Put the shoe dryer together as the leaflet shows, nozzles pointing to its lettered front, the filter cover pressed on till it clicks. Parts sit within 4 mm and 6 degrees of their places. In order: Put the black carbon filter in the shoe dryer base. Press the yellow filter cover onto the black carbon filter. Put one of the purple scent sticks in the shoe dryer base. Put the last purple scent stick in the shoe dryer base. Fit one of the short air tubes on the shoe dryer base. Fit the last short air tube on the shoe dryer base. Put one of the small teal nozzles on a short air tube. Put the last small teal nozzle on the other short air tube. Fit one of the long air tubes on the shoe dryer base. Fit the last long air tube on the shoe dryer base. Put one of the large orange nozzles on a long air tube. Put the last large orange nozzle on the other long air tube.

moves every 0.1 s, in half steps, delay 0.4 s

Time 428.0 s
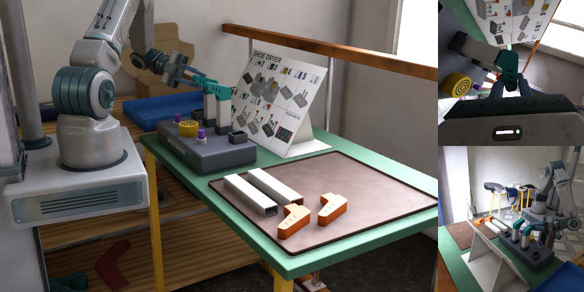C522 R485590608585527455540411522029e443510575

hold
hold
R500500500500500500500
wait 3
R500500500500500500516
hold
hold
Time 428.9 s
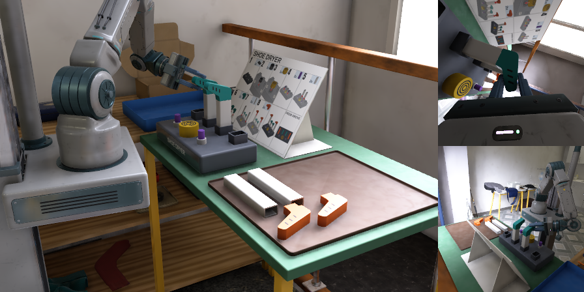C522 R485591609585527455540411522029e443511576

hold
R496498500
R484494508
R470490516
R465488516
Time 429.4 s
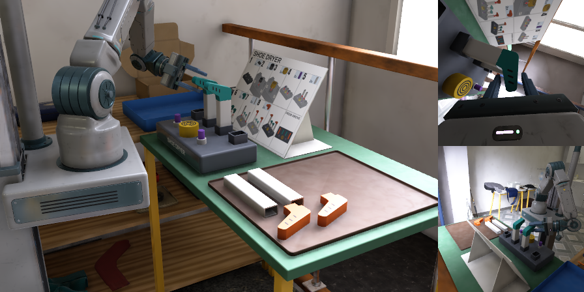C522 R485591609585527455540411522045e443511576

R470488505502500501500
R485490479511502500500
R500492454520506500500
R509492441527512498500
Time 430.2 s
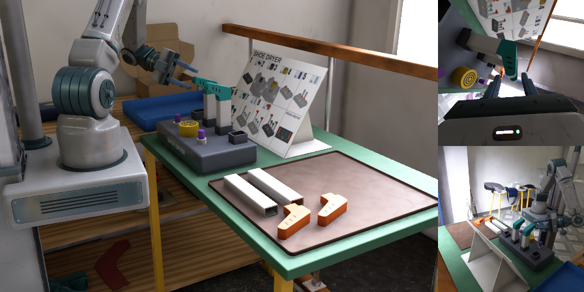C522 R478587605584531455540409512045e440507573

R528492390550538490509
R533496386548542488500
R539500386547544487500
R544504390543544485500
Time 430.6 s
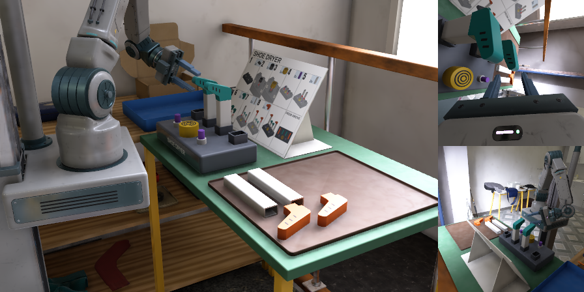C522 R482586588577543452535410476045e441496561

R551510393542546483500
R558520397539550479500
R564528403537550479500
R567534411536550476500
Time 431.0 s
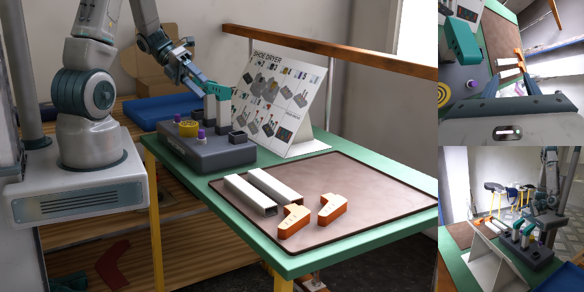C522 R489586563566554447513423438054e441485544

R570542416534552475500
R574550422532552474500
R577558430530552474500
R576566438529552473500
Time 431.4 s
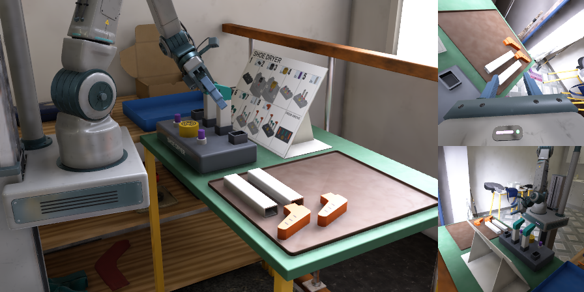C522 R502590542554561442476445420054e444482534

R573574446529552473500
R569584455526546474500
R560588465522538479500
R547584476515526485500
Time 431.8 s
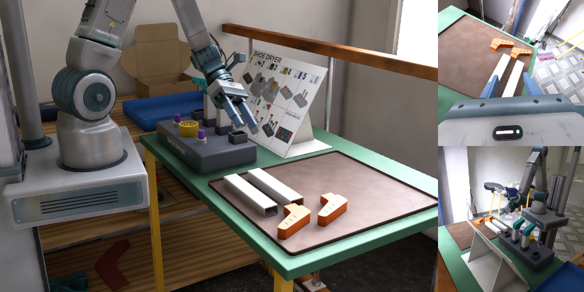C522 R517602525543566438437472427054e456486535

R530570486508516490500
R513548495
R505530498501502498500
R502516501
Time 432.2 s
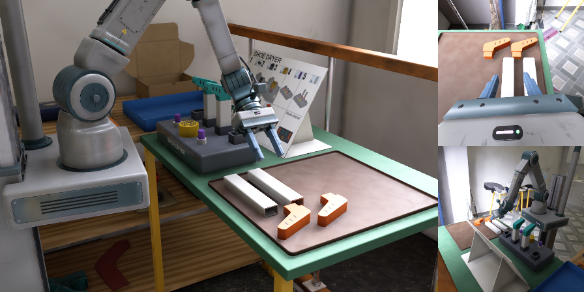C522 R531620516534570437414496449054e473498540

R499506502
hold
hold
R500500500
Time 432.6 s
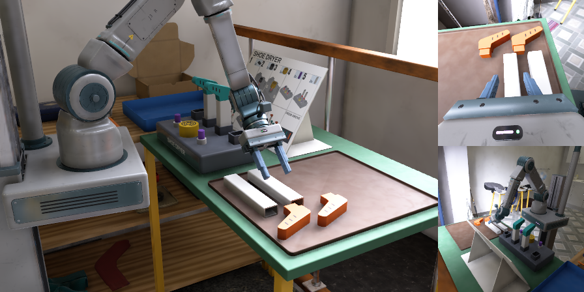C522 R534630515533570437411500454054e481507544

hold
R500504500
R500516500
R500528500
R500536500
R499538502
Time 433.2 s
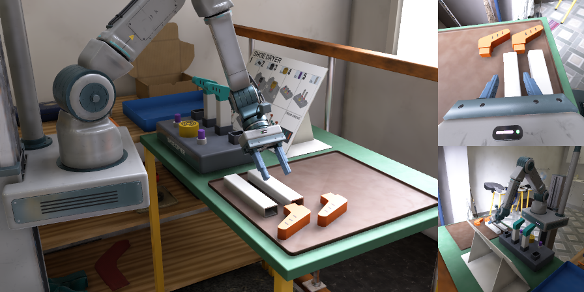C522 R534630515533570437411500454054e481507545

R499532502
R498524499
R498514499
R500508500502498501474
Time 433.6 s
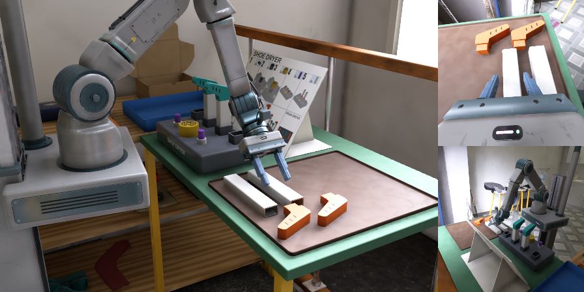C522 R534635515533570437411500454054e484512547

hold
R501500498500500500500
R500500500
R500494500
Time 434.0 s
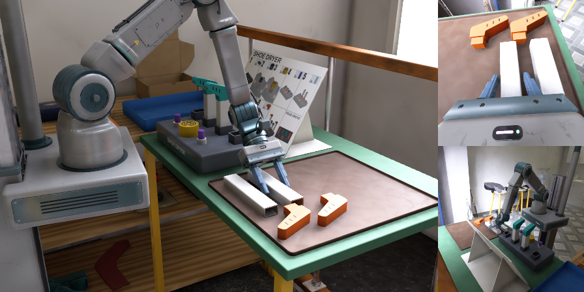C522 R534641515533570437411500454054e486516550

R500480500
R499462502502500501500
R495446507505500504500
R493438512510500506500
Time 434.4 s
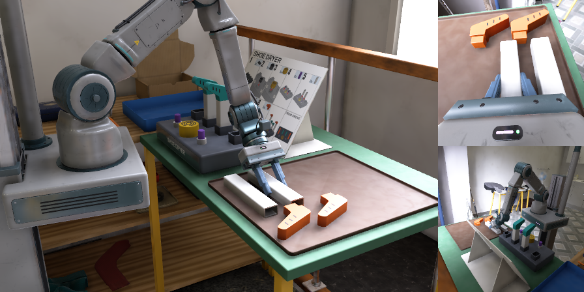C522 R534641515533571438412500453039e486516550

R490444520518502510500
R487452527522502514500
R484458532526502515500
R482458538531500515500
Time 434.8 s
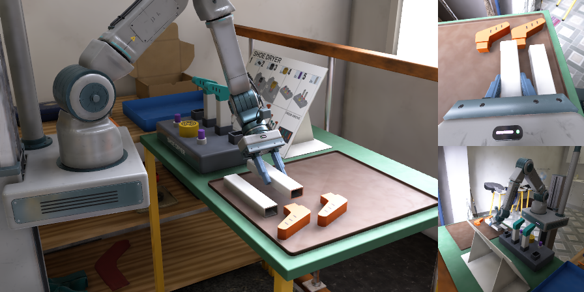C522 R533632516532573440412500453039e483509546

R480458544532500516500
R476458546532502518500
R475458555534502518500
R471458564538500518500
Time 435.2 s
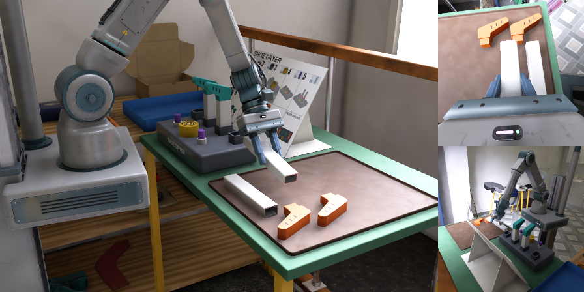C522 R530622523524585453411500454039e477497533

R467456573544500520500
R465458579547500522500
R466460581548500520500
R469464580544498519500
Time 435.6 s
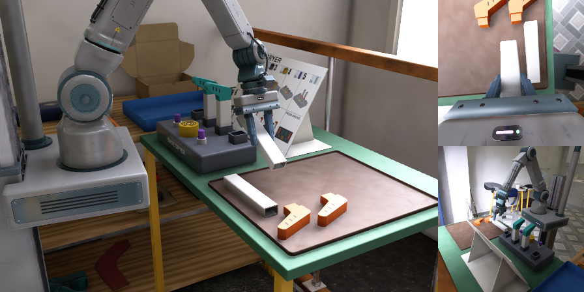C522 R525613534512596475411500454039e471489520

R472468573541498515500
R476474564540498514500
R478478558538496514500
R479480556537496515500
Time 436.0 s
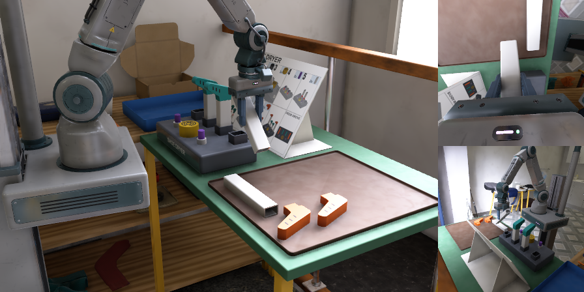C522 R518604550499600508411503454039e467485509

R480484552535496515500
R483486545533496514500
R486490538528498512500
R490494530520498508500
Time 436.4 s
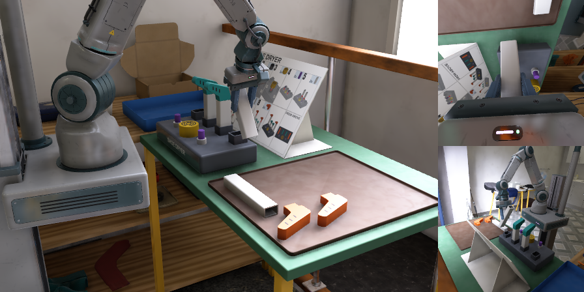C522 R513598564488593535412507453039e468486501

R492502520513498505500
R495508511507500503500
R498508504
R500504500
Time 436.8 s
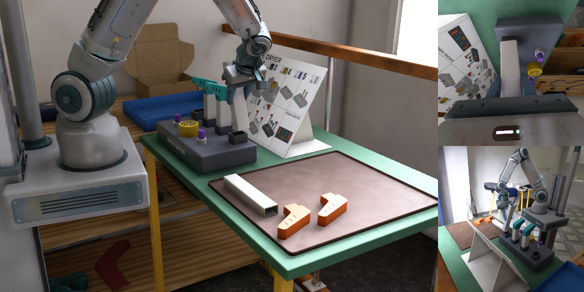C522 R509595573479581554412509453039e475491492

hold
hold
R500500500
R497502503501500498500
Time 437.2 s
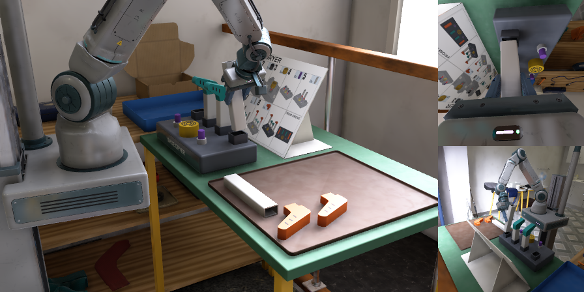C522 R508597575478578558412509453039e479494490

R495502507
R496504505
R497506503
R497508501
R500510500
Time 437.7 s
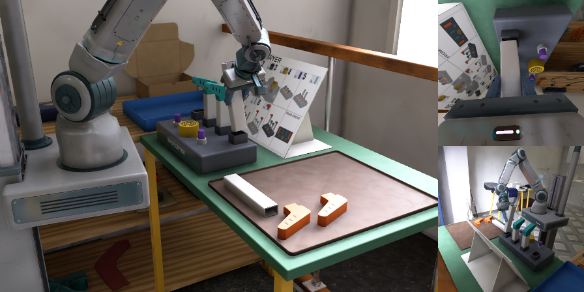C522 R508597576478578558412510453039e479494490

R500510500
R500508500
R498504499
R498502499501502503500
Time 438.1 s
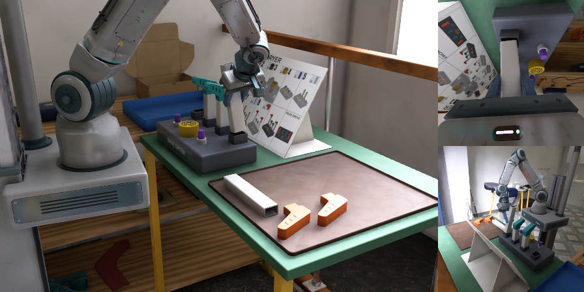C522 R507598576478578558412510453039e480494490

R503502499503502508500
R506502496504500510500
R508502497506498511500
R506504496506500511500
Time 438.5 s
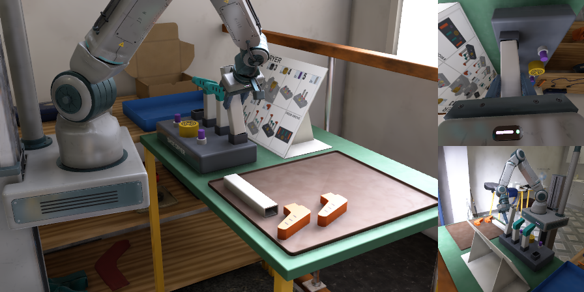C522 R507600576478578558412510453039e481495490

R506504496504500510500
R505504498503500508500
R505506498501500507500
R505508498502500505500
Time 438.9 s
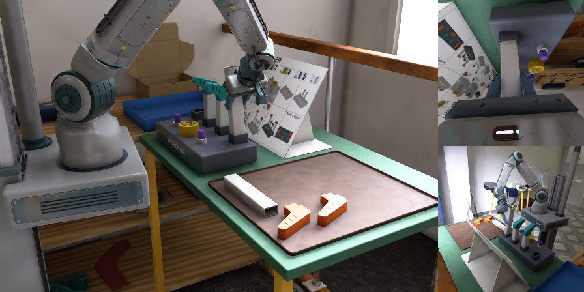C522 R509601576473575561412505454039e484499488

R503510499
R503510499
R500508500
R500508500
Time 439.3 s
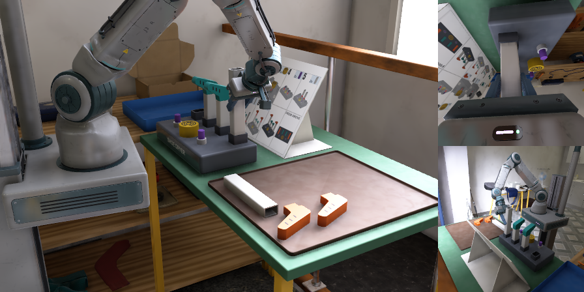C522 R510602575468571562411501454039e488502486

R500510500
R500510500
R500508500
R500508500
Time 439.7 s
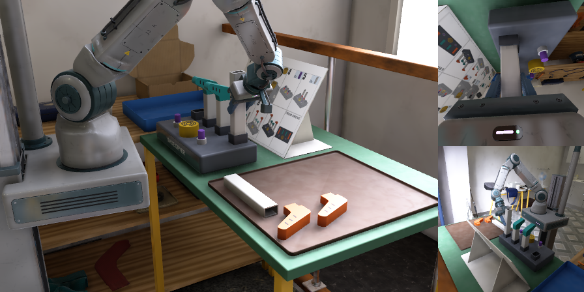C522 R510604575468571563411501454039e489504486

R500508500
R500506500
R500504500
hold
